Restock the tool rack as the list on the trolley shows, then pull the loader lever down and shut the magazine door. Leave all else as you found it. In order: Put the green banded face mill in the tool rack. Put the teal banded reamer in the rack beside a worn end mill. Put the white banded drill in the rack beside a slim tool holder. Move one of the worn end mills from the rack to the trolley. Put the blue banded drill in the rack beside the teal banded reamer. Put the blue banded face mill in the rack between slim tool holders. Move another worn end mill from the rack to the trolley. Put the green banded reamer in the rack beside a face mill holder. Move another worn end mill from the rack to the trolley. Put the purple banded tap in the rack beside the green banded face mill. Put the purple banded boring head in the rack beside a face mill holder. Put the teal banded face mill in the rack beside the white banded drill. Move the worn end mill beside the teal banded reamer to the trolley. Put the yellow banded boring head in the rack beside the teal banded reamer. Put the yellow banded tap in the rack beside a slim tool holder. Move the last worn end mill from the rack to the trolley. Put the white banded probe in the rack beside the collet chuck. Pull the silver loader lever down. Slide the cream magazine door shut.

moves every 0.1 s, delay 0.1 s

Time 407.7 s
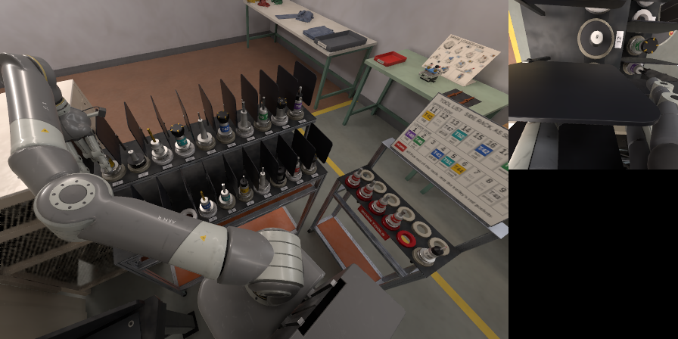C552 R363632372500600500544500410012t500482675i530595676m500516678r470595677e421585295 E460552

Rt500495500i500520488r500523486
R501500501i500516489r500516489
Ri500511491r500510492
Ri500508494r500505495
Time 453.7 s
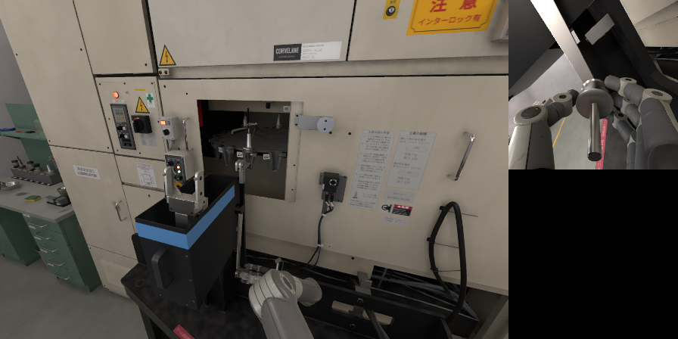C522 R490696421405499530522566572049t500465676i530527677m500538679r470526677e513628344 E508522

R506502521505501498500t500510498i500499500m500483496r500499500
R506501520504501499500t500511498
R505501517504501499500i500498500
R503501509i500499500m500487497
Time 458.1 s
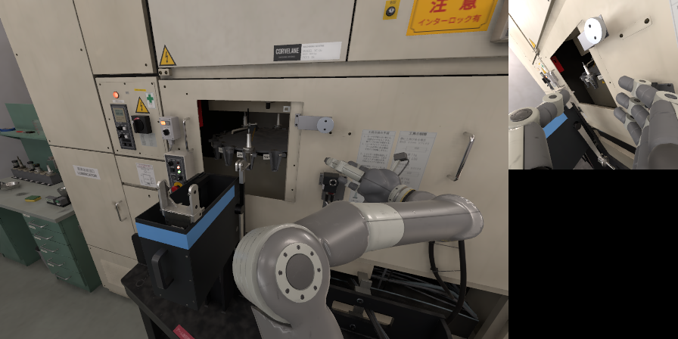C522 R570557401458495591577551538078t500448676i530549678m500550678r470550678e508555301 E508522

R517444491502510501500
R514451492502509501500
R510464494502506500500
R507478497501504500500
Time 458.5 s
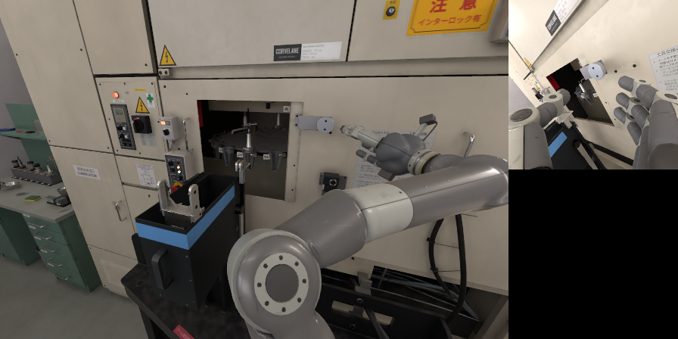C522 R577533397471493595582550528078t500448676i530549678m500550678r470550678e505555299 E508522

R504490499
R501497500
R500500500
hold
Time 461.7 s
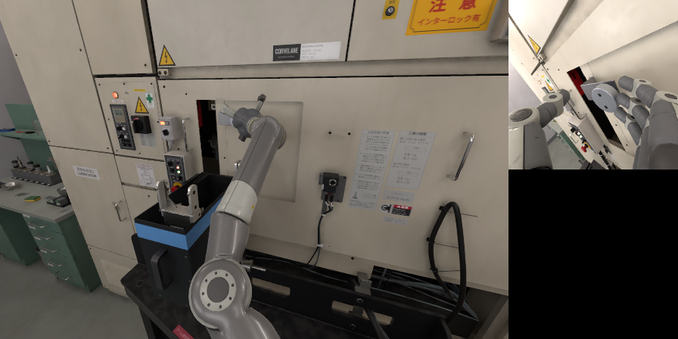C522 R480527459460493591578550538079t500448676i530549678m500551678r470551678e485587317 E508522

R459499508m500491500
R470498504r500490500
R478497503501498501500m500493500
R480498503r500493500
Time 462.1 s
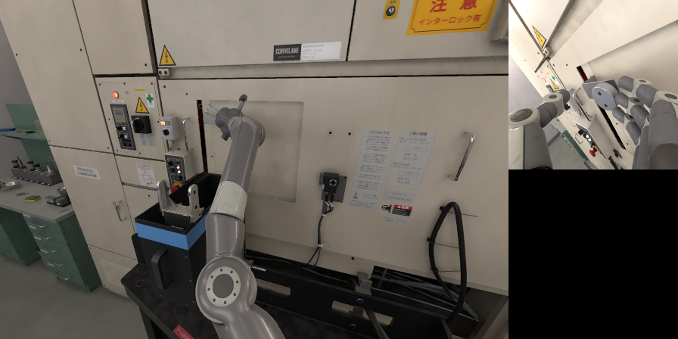C522 R466527463458493590577550540077t500448676i530549678m500548678r470548678e488588320 E508522

R481498503m500494500
R482498503501497500500r500494500
R487498501m500495500
R493498500r500495500
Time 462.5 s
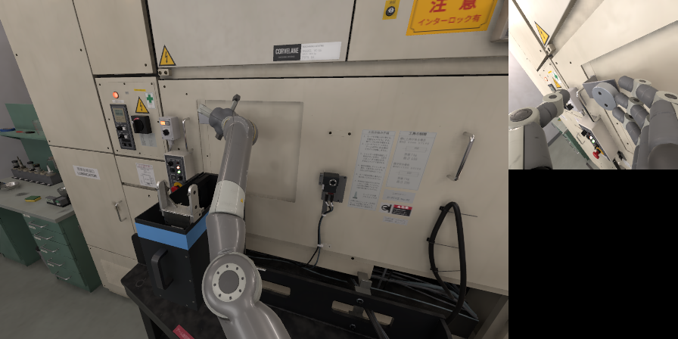C522 R460527465456493590577549541075t500448676i530549678m500547678r470546678e490588321 E508522

Rm500497500
Rr500497500
R498498499m500498500
R503498495m500498499r500498500
R511498491500500501500e490503494
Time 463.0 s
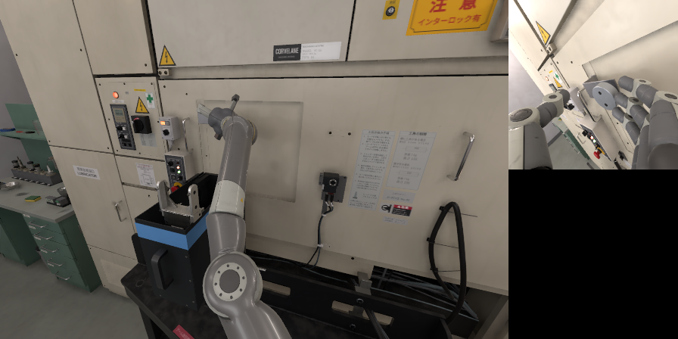C522 R459527465456493590576550541076t500448676i530549678m500547679r470547678e491588322 E508522

R522499484m500501500r500500499e484504489
R530500479500501500500t500497500i500503500m500507500r500506500
R534501474t500489500i500512500m500515500r500516500
R535502470500501500500t500481500i500520500m500522500r500523500
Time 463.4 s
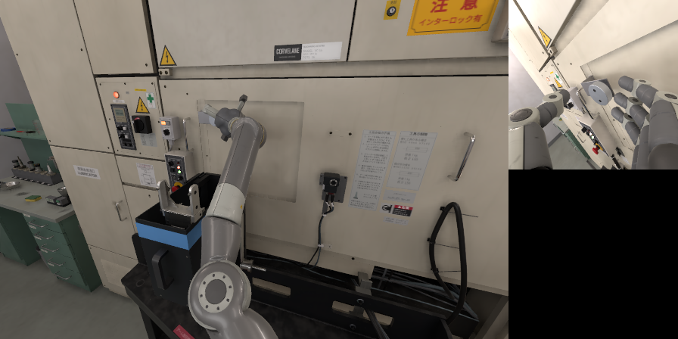C522 R468527459457492590576550541076t500448676i530549678m500547678r470546678e484589317 E508522

R536502466500502500500t500476500i500525500m500522500r500523500
R538502463t500472500i500524500m500527500r500527500
R541502459499501499500t500475500i500518501m500520501r500520501
R543502458499501499500t500482499
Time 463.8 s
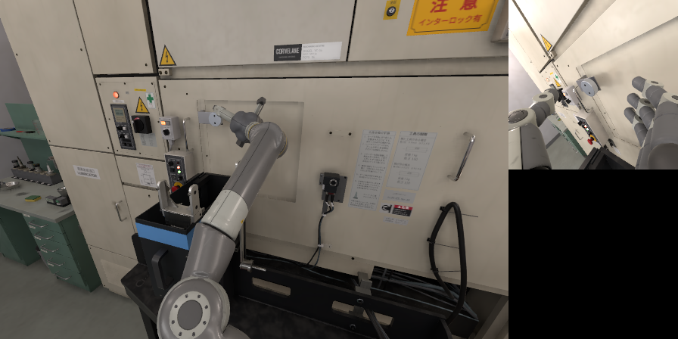C522 R484528444458491591577550540126t500424677i530576679m500574679r470574679e476587306 E508522

R540502461499501500500t500492499i500508499m500508499r500507499
R534502467499501500500t500497499i500505499r500504499
R524502477m500503499
R516502485
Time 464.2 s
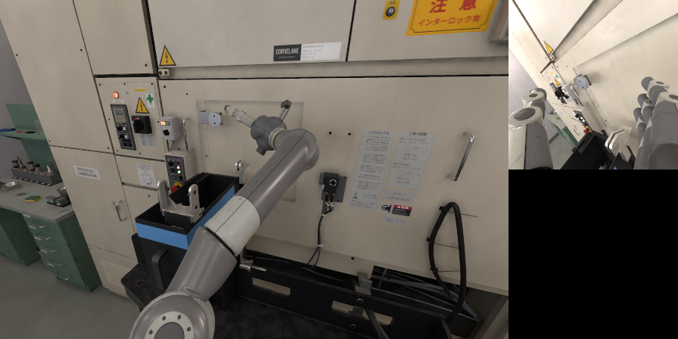C522 R500529427460491591577550539152t500408676i530589678m500589678r470589678e472581296 E508522

R508501493
hold
hold
hold
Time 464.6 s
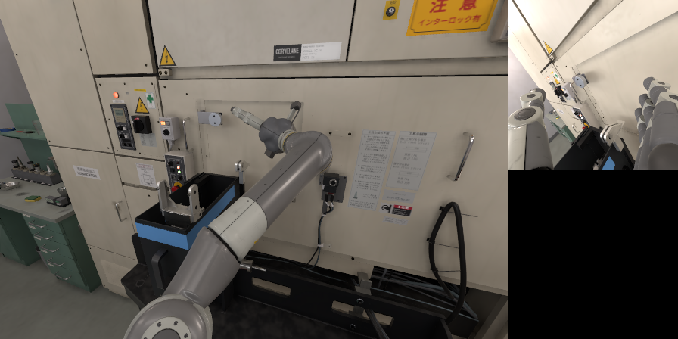C522 R504529423460492591578550538152t500407676i530591678m500590678r470590678e473579294 E508522

hold
hold
hold
hold
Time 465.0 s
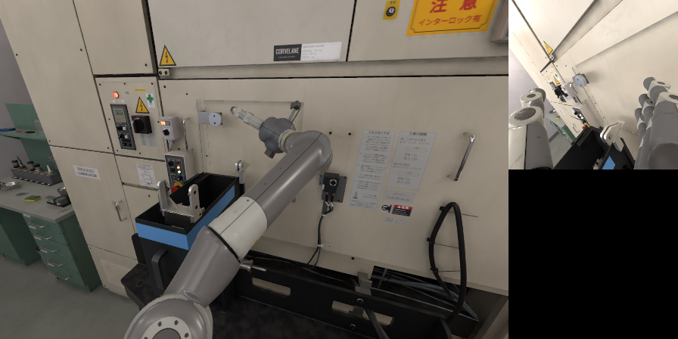C522 R504529423460492591578550538152t500407676i530590678m500590678r470590678e473579294 E508522

hold
hold
hold
hold
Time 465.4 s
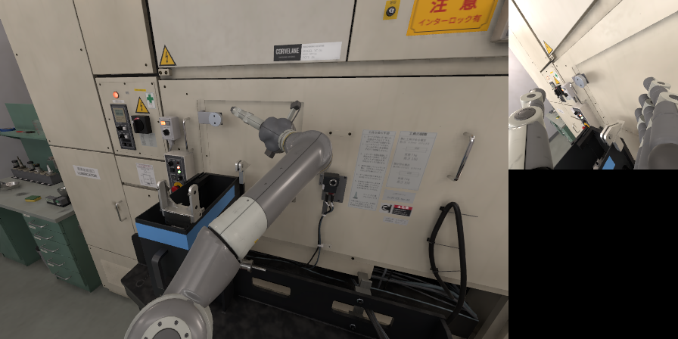C522 R504529423460492591578550538152t500407676i530590678m500590678r470590678e473579294 E508522

done
